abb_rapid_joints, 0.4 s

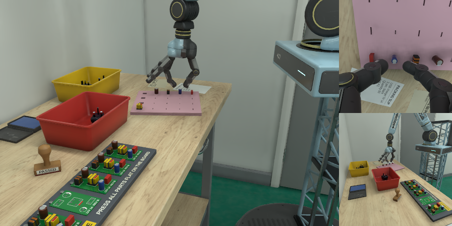R joints 25 31 -5 130 13 17 -41, 495 -237 61, 5 0 -100, 100 -1 5, 25, tips 0 -25 176, 30 123 159, 0 23 178, -30 125 157. Torso joints 562. Camera 507 962 431, 2 -92 -39, -100 -2 0
MoveAbsJ [25.2,30.9,-4.8,130.1,13.3,17.2,-41.3], vmax, fine, tool0;
g_MoveTo 25.4;
Set_thumb [0.0,-25.3,175.6];
Set_index [30.3,122.6,158.9];
Set_middle [0.0,23.4,178.1];
Set_ring [-30.3,124.9,156.6];
Set_torso [562.5];

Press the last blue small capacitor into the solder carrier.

MoveAbsJ [26.1,32.7,-3.9,130.0,13.7,15.4,-41.8], vmax, fine, tool0;
g_MoveTo 20.9;
Set_thumb [0.0,-23.3,175.5];
Set_index [30.3,125.0,156.5];
Set_middle [0.0,20.3,177.9];
Set_ring [-30.3,124.4,157.6];
